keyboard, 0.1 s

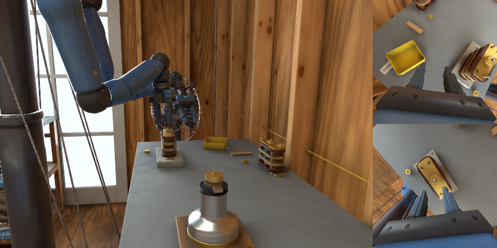R -88 200 1069, 5 100 7, 95 -3 -30, 38. L 20 230 1233, 35 81 -47, -81 0 -58, 45. Base. Camera 1227, 0 20 98, 100 0 0

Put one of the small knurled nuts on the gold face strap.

R> a15 r2 s21 i1 l1 L> d18 f7 s17 k1 q3 l1
